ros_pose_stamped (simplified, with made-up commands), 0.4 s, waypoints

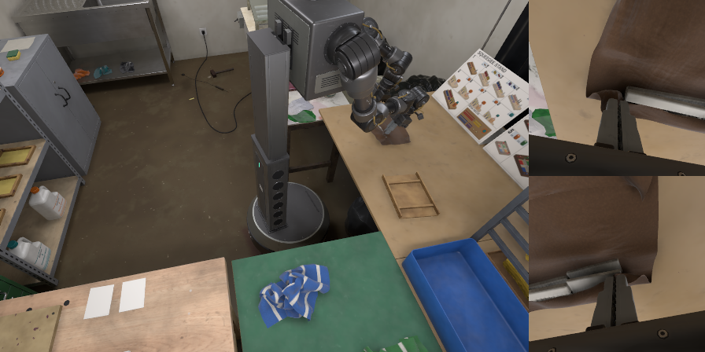R 471 -126 884, -37 10 -92, -25 -97 0, 2. L 504 65 887, -31 8 -95, -25 -97 0, 2. Base. Camera -466 -912 1864, 21 60 -77, 93 -37 -4
right_pose: {position: {x: 0.4710, y: -0.1255, z: 0.8842}, orientation: {x: -0.973, y: 0.122, z: 0.196, w: 0.027}}
right_gripper: {position: 0.0019}
left_pose: {position: {x: 0.5040, y: 0.0648, z: 0.8866}, orientation: {x: -0.979, y: 0.123, z: 0.160, w: 0.019}}
left_gripper: {position: 0.0018}
base: {forward: 0.0000, left: 0.0000, turn_left: 0.000}

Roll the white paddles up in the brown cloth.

right_pose: {position: {x: 0.4765, y: -0.1275, z: 0.8850}, orientation: {x: -0.973, y: 0.122, z: 0.196, w: 0.027}}
right_gripper: {position: 0.0008}
left_pose: {position: {x: 0.5111, y: 0.0637, z: 0.8877}, orientation: {x: -0.982, y: 0.123, z: 0.140, w: 0.018}}
left_gripper: {position: 0.0000}
base: {forward: 0.0002, left: 0.0000, turn_left: 0.000}
